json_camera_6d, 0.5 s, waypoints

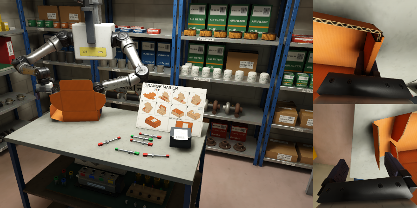R -751 -44 1643, -4 92 39, 100 1 8, 94. L -404 50 1710, -2 92 39, 100 -1 7, 9. Base. Camera 759, 2 -92 -39
{"right": {"position": [-0.751, -0.044, 1.643], "rotation": [-0.073, -0.394, 0.916, 0.997, 0.006, 0.082], "gripper": 0.094}, "left": {"position": [-0.404, 0.050, 1.710], "rotation": [-0.072, -0.392, 0.917, 0.997, -0.014, 0.073], "gripper": 0.009}, "base": [0.000, 0.000, 0.000]}

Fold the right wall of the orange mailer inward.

{"right": {"position": [-0.792, 0.034, 1.672], "rotation": [-0.073, -0.390, 0.918, 0.996, 0.017, 0.086], "gripper": 0.094}, "left": {"position": [-0.404, 0.051, 1.711], "rotation": [-0.071, -0.393, 0.917, 0.997, -0.012, 0.072], "gripper": 0.000}, "base": [0.000, 0.000, 0.000]}
